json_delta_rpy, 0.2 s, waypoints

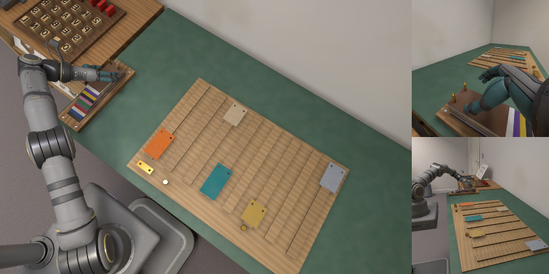R 483 381 936, 72 1 -70, 12 -99 12, 66, tips 13 0 104, 18 78 105, 3 79 106. Base. Camera 247 -172 1702, 30 17 -94, 58 -81 4

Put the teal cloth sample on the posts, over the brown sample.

{"arm": {"position": {"x": -11.6, "y": -55.3, "z": 5.8}, "rotation": {"roll": 0.1, "pitch": 0.0, "yaw": 0.2}, "thumb": {"thumb_x": 0.0, "thumb_y": -0.1, "thumb_z": 0.0}, "index": {"index_x": 0.0, "index_y": 0.2, "index_z": 0.0}, "middle": {"middle_x": 0.0, "middle_y": -0.2, "middle_z": 0.0}}}
